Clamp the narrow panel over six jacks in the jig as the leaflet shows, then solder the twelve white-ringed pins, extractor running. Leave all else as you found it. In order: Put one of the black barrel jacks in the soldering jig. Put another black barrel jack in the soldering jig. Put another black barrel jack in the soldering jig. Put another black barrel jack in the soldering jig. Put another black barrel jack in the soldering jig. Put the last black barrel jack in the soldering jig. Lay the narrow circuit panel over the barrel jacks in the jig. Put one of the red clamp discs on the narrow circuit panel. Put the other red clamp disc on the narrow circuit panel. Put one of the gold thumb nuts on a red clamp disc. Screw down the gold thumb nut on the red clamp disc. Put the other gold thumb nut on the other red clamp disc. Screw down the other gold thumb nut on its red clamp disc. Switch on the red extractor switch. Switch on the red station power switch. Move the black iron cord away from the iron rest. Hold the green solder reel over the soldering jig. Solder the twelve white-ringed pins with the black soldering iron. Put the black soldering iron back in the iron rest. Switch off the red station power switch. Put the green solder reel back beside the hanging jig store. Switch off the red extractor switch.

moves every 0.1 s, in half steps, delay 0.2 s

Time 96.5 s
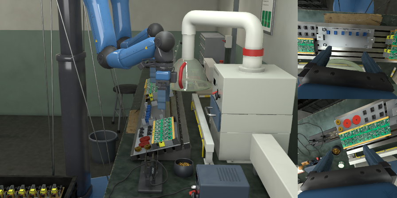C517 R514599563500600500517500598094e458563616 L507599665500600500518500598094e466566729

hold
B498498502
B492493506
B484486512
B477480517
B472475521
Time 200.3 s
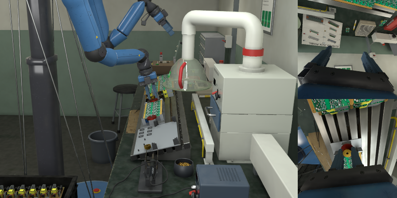C517 R505632699526597499594475479026e440560639 L531549745565575514497484599094e441565725

hold
hold
R500500500
hold
hold
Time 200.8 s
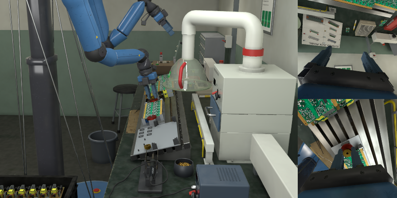C517 R505632699526597499592475469026e440560639 L531550745565575514497484599094e441565725

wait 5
R500500500500500500510
R500500500500500500507
hold
hold
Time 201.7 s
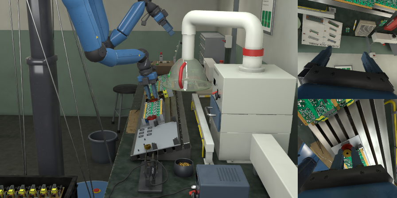C517 R505632699526597499592475469026e440560639 L531550745565575514497484599094e441565725

R500500500498490501500
R500500500487454500500
R500502500477418500500
R500502500473400501500
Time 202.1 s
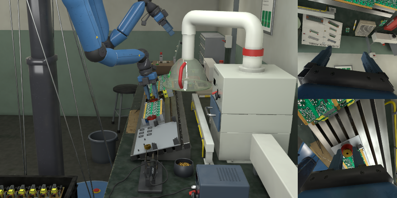C517 R505632699526597499594475477033e440560639 L531550745565575514497484599094e441565725

R500500500473398501500
R500500500473398501500
R498500501473398501500
R500500500473400501500
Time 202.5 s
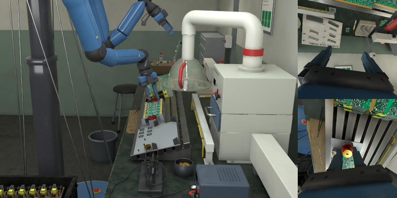C517 R505632699526596499583478551033e440560639 L531550745565575514497484599094e441565725

R500498500473400501500
R500498500473398501500
R500500500473398501500
R500500500471398502500
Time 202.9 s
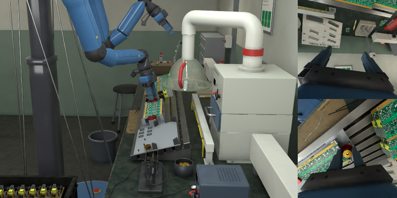C517 R505632699526596499523494597033e440560639 L531550745565575514497484599094e441565725

R500500500471398502500
R500500500473398501500
R500500500473400501500
R500498500473400501500
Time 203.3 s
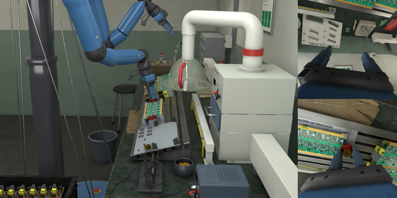C517 R505632699526597499448515584033e440560639 L531550745565575514497484599094e441565725

R500498500473398501500
R499500498473398501500
R500500500473400501500
R500500500473398501500
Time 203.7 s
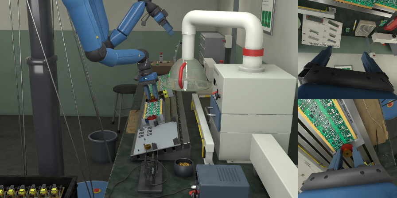C517 R505632699526597499405525520033e440560639 L531550745565575514497484599094e441565725

R500500500473398501500
R500500500472398499500
R500498500472398499500
R498498501473400501500
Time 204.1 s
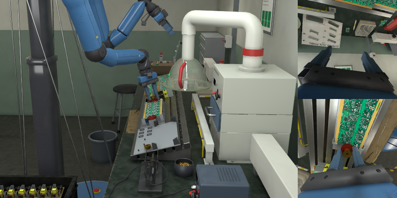C517 R505632699526597499420521444033e440560639 L531550745565575514497484599094e441565725

R498500501473400501500
R500500500473398501500
R499500498473398501500
R500500500473400501500
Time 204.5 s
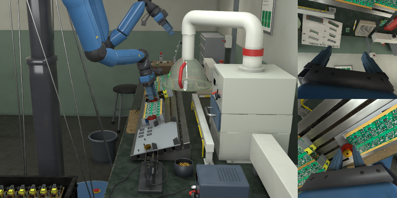C517 R505632699526597499492501400033e440560639 L531550745565575514497484599094e441565725

R500500500475408501500
R500498500485444501500
hold
hold
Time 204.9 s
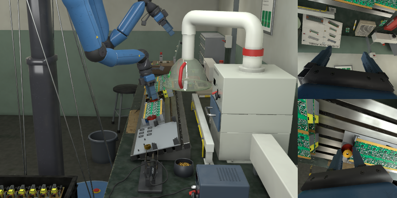C517 R505632699526597499550486414033e440560639 L531550745565575514497484599094e441565725

R500500500500500500467
hold
hold
hold
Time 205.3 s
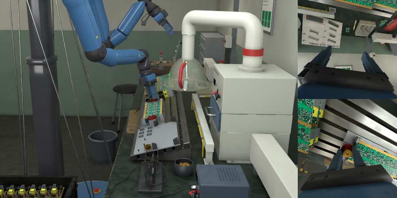C517 R505632699526597499553485416031e440560639 L531550745565575514497484599094e441565725

hold
R500500500506528500500
R500500500518570498500
R500500500525594497500
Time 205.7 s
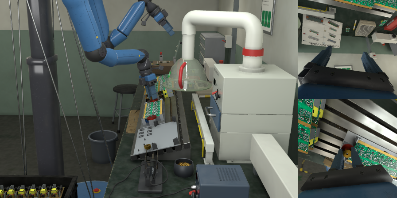C517 R505632699526597499550486415026e440560639 L531550745565575514497484599094e441565725

R500500500527600499500
R500500500527602499500
R500500500527602499500
R500500500527602499500
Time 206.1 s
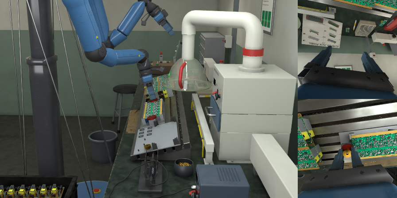C517 R505632699526597499483504402026e440560639 L531550745565575514497484599094e441565725

R500500500527602499500
R500500500527600499500
R500500500527600499500
R500500500527602499500
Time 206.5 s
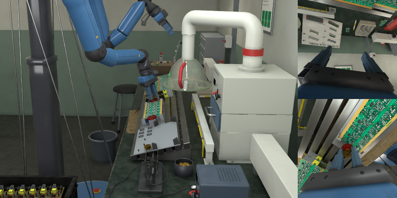C517 R505632699526597499420521444026e440560639 L531550745565575514497484599094e441565725

R500500500527602499500
R500500500529602498500
R500500500529602498500
R500500500527600499500
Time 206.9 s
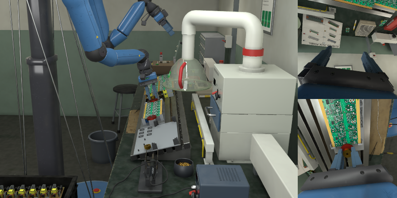C517 R505632699526597499406526520026e440560639 L531550745565575514497484599094e441565725

R500500500527602499500
R500500500527602499500
R500500500527600499500
R500500500523584498500
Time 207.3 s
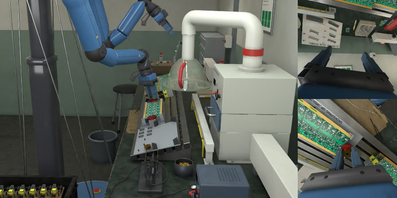C517 R505632699526597499449515584026e440560639 L531550745565575514497484599094e441565725

R498500501516556498500
R498500501511538500500
R498500501509534501500
R498500501510534498500
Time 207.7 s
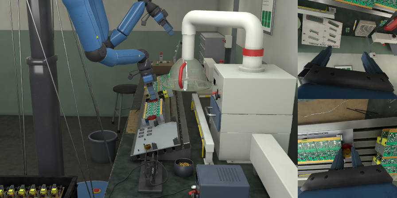C517 R505632699526597499500501600026e440560639 L531550745565575514497484599094e441565725

R498500501510534498500
R500500500515550499500
R500500500521578499500
R500500500521578499500
